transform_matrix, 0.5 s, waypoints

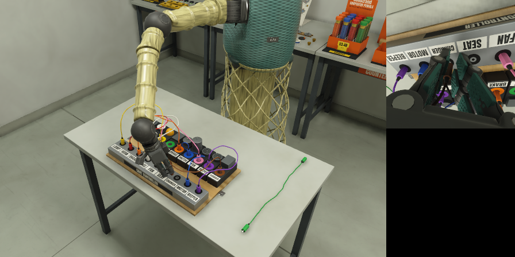R 857 -547 110, -10 30 -95, -95 -30 0, 14. Base. Camera 1811 -465 1034, -80 2 -60, 4 100 -1
matrix: 0.284 -0.954 -0.098 0.857 -0.906 -0.300 0.298 -0.547 -0.313 0.004 -0.950 0.110; gripper: 0.014
base: 0.000 0.000 0.000

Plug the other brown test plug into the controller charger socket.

matrix: 0.284 -0.954 -0.098 0.851 -0.906 -0.300 0.298 -0.530 -0.314 0.004 -0.949 0.104; gripper: 0.000
